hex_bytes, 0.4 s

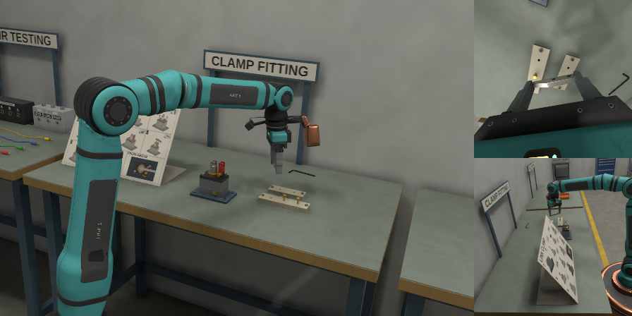R 155 507 1379, 9 100 1, -10 0 99, 78. Camera 1482, 2 34 94, 100 -5 0

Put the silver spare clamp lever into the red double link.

A5A8316EE7B37C1453616
